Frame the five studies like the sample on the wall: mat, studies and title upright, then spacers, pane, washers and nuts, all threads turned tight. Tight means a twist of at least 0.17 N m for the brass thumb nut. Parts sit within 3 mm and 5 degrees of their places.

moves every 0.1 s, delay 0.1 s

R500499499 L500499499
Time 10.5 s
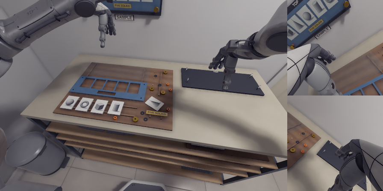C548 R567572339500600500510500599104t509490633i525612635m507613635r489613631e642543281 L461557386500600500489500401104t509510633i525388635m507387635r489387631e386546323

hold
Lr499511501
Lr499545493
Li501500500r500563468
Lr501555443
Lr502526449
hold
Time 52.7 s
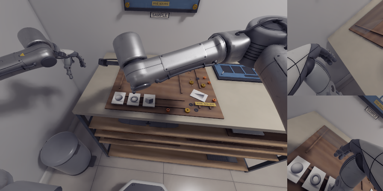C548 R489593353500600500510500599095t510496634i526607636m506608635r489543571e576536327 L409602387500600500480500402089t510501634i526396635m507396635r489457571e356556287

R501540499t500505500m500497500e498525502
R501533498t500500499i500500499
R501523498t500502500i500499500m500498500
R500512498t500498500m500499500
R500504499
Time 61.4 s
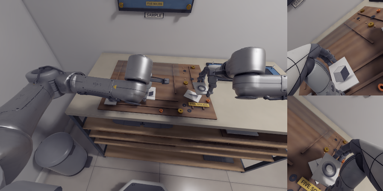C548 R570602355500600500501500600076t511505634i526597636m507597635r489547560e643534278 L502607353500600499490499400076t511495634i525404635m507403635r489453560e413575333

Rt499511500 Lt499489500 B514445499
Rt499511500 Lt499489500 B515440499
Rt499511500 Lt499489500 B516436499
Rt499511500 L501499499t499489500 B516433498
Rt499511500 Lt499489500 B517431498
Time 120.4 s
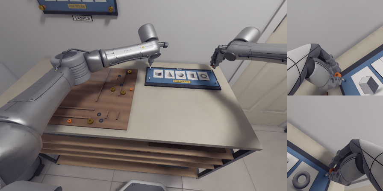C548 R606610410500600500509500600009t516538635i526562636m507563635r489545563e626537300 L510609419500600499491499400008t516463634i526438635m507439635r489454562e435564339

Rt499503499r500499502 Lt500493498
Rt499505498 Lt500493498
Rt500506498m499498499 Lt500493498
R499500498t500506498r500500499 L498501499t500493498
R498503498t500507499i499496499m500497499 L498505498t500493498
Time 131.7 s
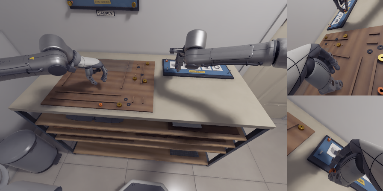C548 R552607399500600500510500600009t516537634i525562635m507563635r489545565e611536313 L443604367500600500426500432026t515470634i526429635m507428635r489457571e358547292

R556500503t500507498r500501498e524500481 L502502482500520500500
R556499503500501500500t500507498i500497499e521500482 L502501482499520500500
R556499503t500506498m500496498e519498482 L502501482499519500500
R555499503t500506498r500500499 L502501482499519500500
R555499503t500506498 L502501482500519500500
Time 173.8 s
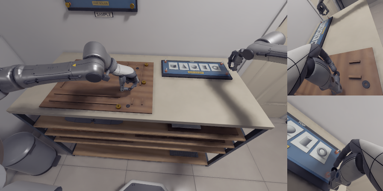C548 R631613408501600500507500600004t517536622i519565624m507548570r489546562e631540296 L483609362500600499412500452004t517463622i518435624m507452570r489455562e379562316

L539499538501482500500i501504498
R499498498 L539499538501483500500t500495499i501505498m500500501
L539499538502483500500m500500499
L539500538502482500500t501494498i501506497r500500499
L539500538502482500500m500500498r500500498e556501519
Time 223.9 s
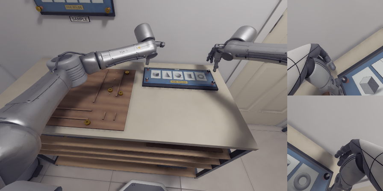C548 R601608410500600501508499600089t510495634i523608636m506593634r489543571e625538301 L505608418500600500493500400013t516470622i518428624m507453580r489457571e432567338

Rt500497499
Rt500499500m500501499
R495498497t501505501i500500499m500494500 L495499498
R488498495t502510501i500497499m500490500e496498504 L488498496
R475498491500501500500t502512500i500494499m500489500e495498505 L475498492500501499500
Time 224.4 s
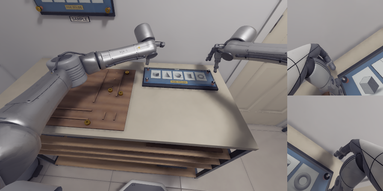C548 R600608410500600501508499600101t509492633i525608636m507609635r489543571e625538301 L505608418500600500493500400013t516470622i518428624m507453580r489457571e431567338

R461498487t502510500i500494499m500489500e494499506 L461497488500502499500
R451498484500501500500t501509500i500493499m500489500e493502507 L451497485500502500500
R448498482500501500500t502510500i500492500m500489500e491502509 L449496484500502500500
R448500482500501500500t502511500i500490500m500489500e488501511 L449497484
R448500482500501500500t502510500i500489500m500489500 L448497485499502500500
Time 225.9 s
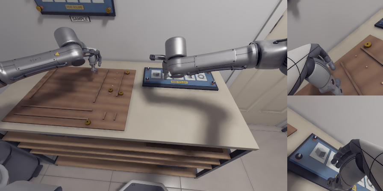C548 R526608385500600500515500599035t514525634i525577635m506575635r489543571e601538319 L431605396501600500483500401013t516470622i518428624m507453580r489457571e367558303

R450500482t500498500m500502500e458503516 L451496484500502500500
R450499482500501500500e457502514 L452496485
R450499482500501500500 L461496488500501501500
R450499482500502500500 L474497491
R450500482 L486498495499501500500
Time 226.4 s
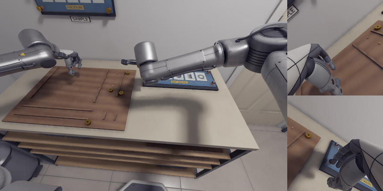C548 R499608376500600501518499598035t514525634i525577635m506576635r489544571e580539327 L406603388500600501480501402013t516470622i518428624m507453580r489457571e356548286

R450499483500501501500e453502505
R452503483500501501500 L500499499500500500500
R454507483500501500500
R466511487501501500500
R482514492
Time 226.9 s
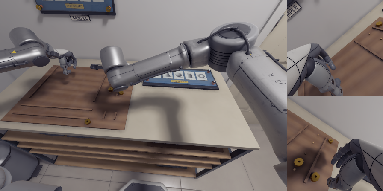C548 R473609368500600500521500598035t514525634i525577635m506576635r489544571e555540329 L402602387501600500479500402013t516470622i518428624m507453580r489457571e355546284

R495511497
R500505499
hold
hold
hold
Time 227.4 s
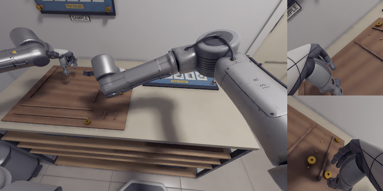C548 R468613366500600501521499598035t514525634i525577635m506576635r489544571e550544329 L402602387501600500479500402013t516470622i518428624m507453580r489457571e355546284

hold
R502499499 L502498499
R503499499 L503498499
R503499499
hold
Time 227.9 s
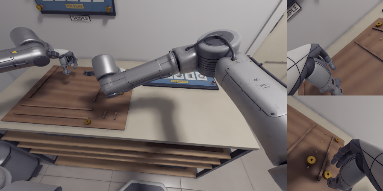C548 R468613366500600501521499598035t514525634i525577635m506576635r489544571e550544329 L403602387501600500480500402013t516470622i518428624m507453580r489457571e355546284

hold
R501504499499501500500
R500511499
R500516499
R500517499t500501500i500499500m500499500
R501512499t501505500i500495500m500495500
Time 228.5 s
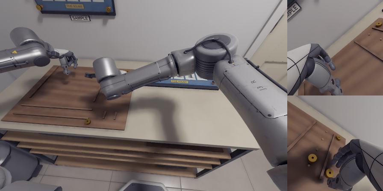C548 R468618366500600500522500598035t514525634i525577635m506576635r489544571e550547329 L403602387501600500480500402013t516470622i518428624m507453580r489457571e355546284

R501507499t501508500i500492500m500492500
Rt502510500i500490500m500490500
Rt500502500i500499500m500499500r500500499
R501499499t500506499i500498499m500498499r500500497
Rt501510497i500497499m500497498
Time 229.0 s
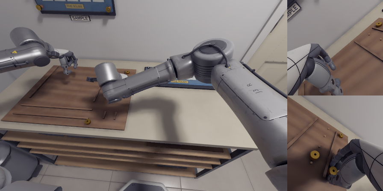C548 R468622366500600500522500598020t515532634i525569636m506568636r489544571e550550329 L403602387501600500479500402013t516470622i518428624m507453580r489457571e355546284

Rt501509497i500496499r500500497
Rt500509497i499494498m500494498r500500497
R501498499t500508498i499494498r500500497
R501492499t500508498r500500497
R501484499t500509498r500500497
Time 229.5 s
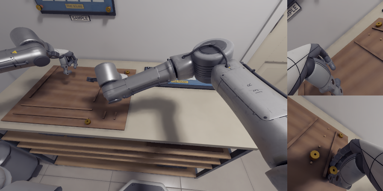C548 R468622366500600500522500598018t516534633i526568635m507568635r489544566e550550329 L403602387501600500480500402013t516470622i518428624m507453580r489457571e355546284

R501474499t500510497i499496499r500501497e500484501
R500467498t500510497r500501497e500479500
R500470498t500510497e501483500
R501480499t500509498r500501498e501490500
R501489500t500509498e500495500 L501499499
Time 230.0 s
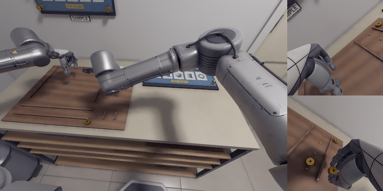C548 R468610366500600500522500598018t516534633i525568635m507568635r489545562e551542329 L403602387501600500479500402013t516470622i518428624m507453580r489457571e355546284

Rt500509498r500501499e498498499
Rt500509498r499501499
Rt500510498
Rt500510497
Rt500510497 Lt499503503i500495504m499500505
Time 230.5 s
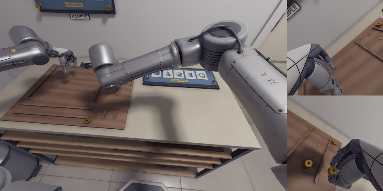C548 R468605366500600500522500598018t516534634i525568635m507568635r489546560e551539328 L403601387501600500480500402013t516470622i518428624m507453580r489457571e355545284

Rt500509497 Lt497514510i500483511m498495524
Rt500509497 Lt494528512i502470512m498472546
Rt500509498 Lt494533507i507468506m499447548
Rt500509498 Lt496527501i506479500m501439530
Rt500509498m500496499 Li506492499m501464511
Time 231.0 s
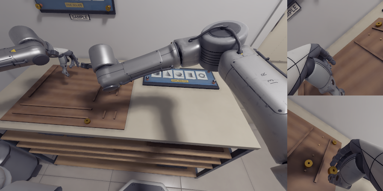C548 R468606366500600500522500598018t516534634i525568635m507568635r488546560e551539329 L403601387501600500479500402066t511495635i520398637m505429626r489457571e355545284

Rt500510497 Li503497499m502481500
Rt500510497
R502499499t500509497m500495498 L502499499t500497500i500501500m500500499
R509499500t500509497 L508499501t501493501i500505501m500507500
R518499501500499500500t500509498 L518500505t501491500i500509500m500510500
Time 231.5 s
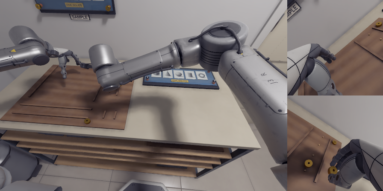C548 R469606366500600500522500598018t516534634i525569635m507568635r488546560e551539329 L403601387501600500480500402104t509509633i526389635m507388635r489457571e355545284

R533499503t500509498 L533501510t502490500i500511500m500511500
R545499505500499500500t500509498 L545502514t502490500i500510500m500511500
R552499506500498500500t500509497e548498497 L551502515t502489500i500510500m500511500
R554499506t500509497e549496494 L553502516t502489500i500510500m500511500
R554498506499499500500t500509497e550496491 L553502516t502489500i500511500m500511500
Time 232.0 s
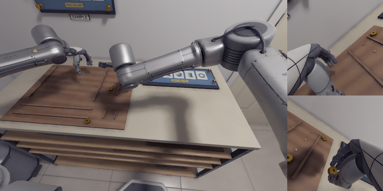C548 R486606368500600500520500598018t516534634i525568635m507568635r488546560e569538328 L421602393501600500480500402073t511494634i526404636m507405635r489457571e362554297

R554499506499499500500t500509497e550496488 L553502516t502489500i500511500m500511500
R554499506500498500500t500509498 L553503516501501500500t502490500i500511500m500511500
R555499506t499509498 L553502516t501491500i500505500m500505500
R555499507500499500500t499509498 L553503516t500498500i500505500m500505500
R554499507500498500500t499509497e542497479 L552504516t500498500i500504500e542508531
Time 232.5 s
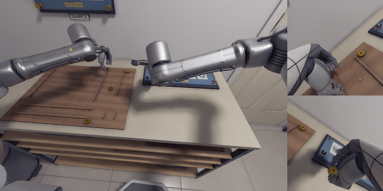C548 R515605372500600500517500599018t516534634i525568635m507568635r488546560e595537321 L448604403501600500479500402041t514478634i526420636m507422635r489457571e379562315

R554499506t499509497e540496477 L550508515t500501500i500501500m500501500
R554498506500499500500t499509497e539497475 L545511514t500495499i500503499m500503499r500500498
R554499506500499500500t499509498e536498474 L530514508t500499500i500501500m500501500r500500501
R554499506500498499500t499509498e532497474 L514515503t500499500i500502500r500500501
R553499506t499509498e531498473 L503509500t500496500i500503500m500502500r500500498
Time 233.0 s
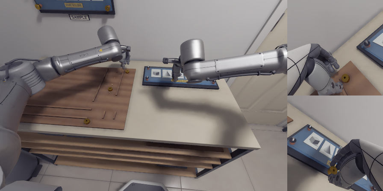C548 R543606376500600500514500599018t516534633i525568635m507568635r488546560e617535308 L472609411500600500479500402034t515474633i526424635m507425635r489457570e398567328

R552499506500499500500t499509497e527498474 L499503499t500501500i501500500m500499500r499500500
R553499506500499500500t499509497e526498473 L499500499500500500500t500500501i500499500r500500501
R554498506500498500500t499509497e522499475 Lr500500502
R554499507t499509498e519497476
R553499507501499500500t499509498e515497479
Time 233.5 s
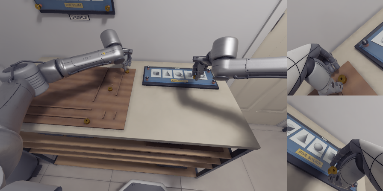C548 R572606380500600499511501599018t516534633i525568635m507568635r488546560e632534293 L473612411500600500479500402035t514475634i526424635m507424635r489457572e399569328

R551499506501498500500t499509498
R548498505t499509497
R537498504t499509497
R523499503500500499500t499509497
R510499501t499509498
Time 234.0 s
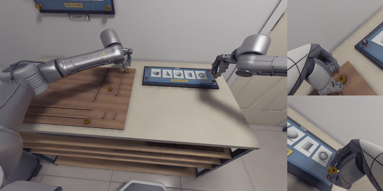C548 R597605384499600500508500600018t516534634i525568635m507568635r488546560e639532283 L472612411500600500479500402035t514475635i526424635m507424635r489457572e398569328

Rt499509498
R500498499t499509498
Rt499509497
Rt499509497
Rt499509497 L499499499
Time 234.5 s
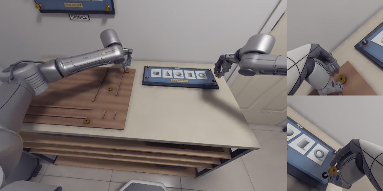C548 R601605384500600500508500600018t516534634i525568635m507568635r488546560e640532282 L472612411500600500479500402035t514475635i526424635m507424635r489457572e398569328

R498499499t499509498 L498499499
R497498499t499509498 L497499499
R497498499t499509498
Rt499509497
Rt499509497
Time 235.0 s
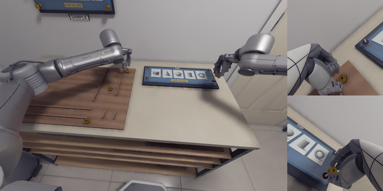C548 R600605384500600500508500600018t516534634i525568635m507568635r488546560e639532282 L472612411500600500479500402035t514475635i526424635m507424635r489457572e398569328

Rt499509497
Rt499509498 L500501499
Rt499509498 L500507500
Rt499509498 L500513501
Rt499509497 L500517500500501500500
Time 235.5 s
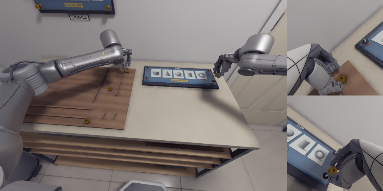C548 R600605384500600500508500600018t516534634i525568635m507568635r488546560e639532282 L472613411500600500479500402035t514475635i526424635m507424635r489457572e398570328

Rt499509497 L500516500t501495500i500503500m500503500
Rt499509497 L500511499t501493500i500506500m500506500
Rt499509498 L499506499i500509500m500509500
Rt499509498 Lt501495500i500505500m500505500
Rt499509498 L499501499t501494500i500505500m500505500
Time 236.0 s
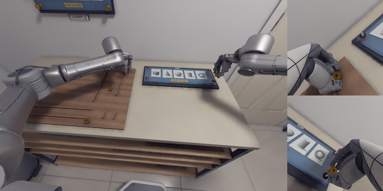C548 R600605384500600500508500600018t516534633i525568635m507568635r488546560e639532282 L472620412500600500478500402024t515470635i526429635m507429635r489457572e399573327

Rt499509497 Lt500496499i500501500m500501500
Rt499509497 Lt501492498i499503499m500503499r500500498
Rt499509497 Lt501487496i499504498m500504498r500500497
Rt499509497 Lt501486496r500500497
R499499499500498500500t499509498 L499498499t501486496i500505499m500505498r500500497
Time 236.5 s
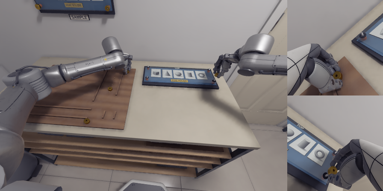C548 R600605384500600500508500600018t516534633i525568635m507568635r488546560e639532283 L472620412500600500478500402019t515468635i525434635m507433635r489457570e399573327

R499499499500496500500t498509498 L499492499t501487497r500500497
R500499499500493500500t498509498 L502481498500499500500t501489497r500500497
R500498499500488500500t498509497 L508468494500497500500t501489497m499506498r500500497
R500498498500484500500t498509497 L517465488500495500500t501489497r500499497
R500499498500482500500t498509497e498493501 L529473481500491500500t501489497r500499497
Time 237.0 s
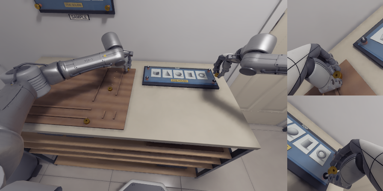C548 R600605384500600499497501600018t516534634i525568635m507568635r488546560e640531281 L474613411500600500480500402017t516466634i526433635m507433635r489457565e400570328

R500499499500482500500t498509498 L538485476500488501500t500489497m500506498r500499497
R500498500500482500500t498509498 L541493473500487501500t500489497
R499499499500481500500t498509498 L542498473500487500500t500489497r500499498e535504511
R499499499500481500500t498509497i500496499 L541500473500488500500t500489497
R499498499500481500500t498509497 L535502477500490501500t500489497r500498499
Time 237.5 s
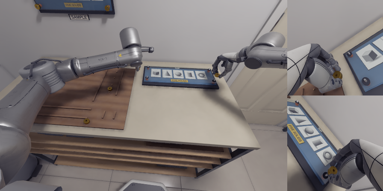C548 R600606384500600500464501593018t516534634i525568635m507568635r488546560e639528281 L493606399500600500500500400017t516466634i526433635m507433635r489455561e413570334

R499498499500482500500t498509497 L524504484500493500500t500489497
R499499499500482500500t498509497 L512504491500496500500t500489497
R499500499500482500500t498509498 L503502495t500489497
R498501499500484500500t498509498 L500500498t500489497i499506498
R499504498500488500500t498509498 L499499499499500500500t500489497
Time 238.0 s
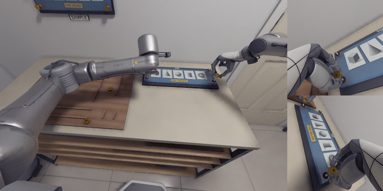C548 R600606384500600500435500576018t516534633i526568635m507568635r488546560e638532284 L504608392500600501512501401017t516466634i526433635m507433635r489453560e423573336

R499505498500493500500t498510497i499495499 Lt500489497
Rt498510497 Lt500489497
Rt498510497 Lt500489497
Rt498510497 Lt500489497
Rt498510497 L499499499t500489497
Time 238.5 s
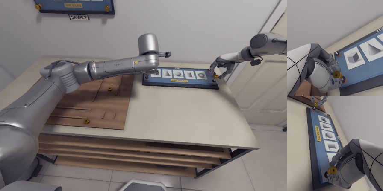C548 R600608384500600500427500568018t516534634i526568635m507568635r488546560e638535286 L504608392500600500512500401017t516466634i526434635m507433635r489453560e424573336

Rt498510497 Lt500489497
Rt498510497 Lt500489497
R499500500t498510497 L499500499t500489497
R500504500500500499500t499510497 L499503499501500499500t500489497
R500506500t499510497 L499506500t500489497
R500506499t499510497e497503505 L498506500t500489497
R499505499t499510497e497501504 L499505499t500489497
R499504499t499510497 L499505498t500489497
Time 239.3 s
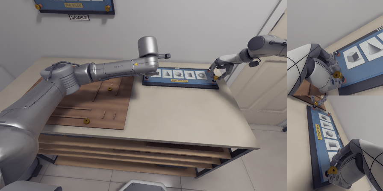C548 R600610384500600500427500568018t516534634i526568635m507568635r488546560e637536286 L504610392500600500512500401017t516466634i526434635m507433635r489453560e423574335

R499503499t499510497 L499504499t500489497
Rt499510497 Lt499489497
Rt499510497 Lt499489497
Rt499510497 Lt499489497
Rt499510497 Lt499489497
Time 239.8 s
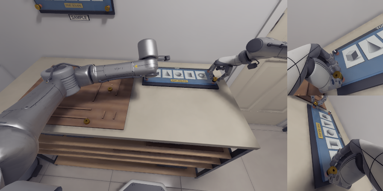C548 R600613384500600500427500568018t516534634i526568635m507568635r488546560e637536287 L504612392500600500512500401017t516467634i526434635m507433635r489453560e423575335

R499499499t499510497 Lt499489497
R499500499t499510497 L499500499t499489497
R499501499t499510497 L499502499t499489497
R499501499t499510497 L499502499t499489497
R499500499501504500500t499510498 L499501499500504500500t499489497
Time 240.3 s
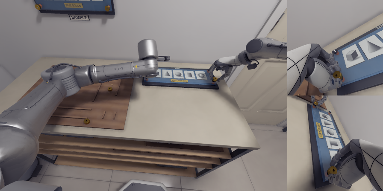C548 R600613384500600500427500568018t516534634i526568635m507568635r488546560e637536287 L504613392500600500512500401017t516466634i526434635m507433635r489453560e423576335

R499499499501513499500t499510498 L499500499500513500500t499489497
R500499499500522499500t499510497 L499499499500522500500t499489497e480494497
R499499499500528500500t498506498i499497499m500498499 L499499499500529499500t499489497
R499500499500530500500t498508498m500497499 L499499499500532499500t499489497
R499500499500533500500t499509498i499496499e502504498 L499499499500535499500t499489497
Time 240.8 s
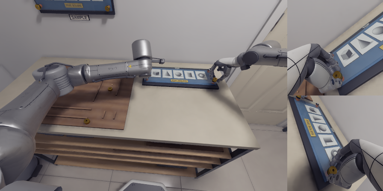C548 R600613384501600499449501586018t516534634i526568635m507567635r488546560e638531285 L504613392500600500483500401017t516467634i526434635m506433635r489453560e416574334

R499499499501538500500t499510497i499495499m500496499 L499499499500539499500t499489497
R499499499501541500500t499510497 L499499499500543499500t499489497
R499500499501545500500t499510497 L498499500500546499500t499489497
R498500500501547500500t499509497 L498499500500548499500t499489497
R499499499500548500500t499510497e482507527 L498499500499549499500t499489497
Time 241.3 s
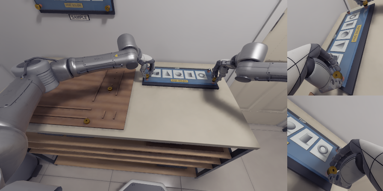C548 R600613384500600499516501599017t516534634i526568635m507568635r488546560e639535285 L504613392500600500421500439017t516467634i526434635m506433635r489453560e407567333

R499499499500548500500t499510497 L499499501499550499500t499489497
R499499500500549499500t499510497 L499499500499550499500t499489497
R499499500499549499500t499510497e468507537 L499499500500550500500t499489497
R499499499499549499500t499510497 L500499500500551500500t499489497i498506498
R499499499499547500500t499508498i499497499m500497499 L500499500499549500500t499492498i499505499m500504498
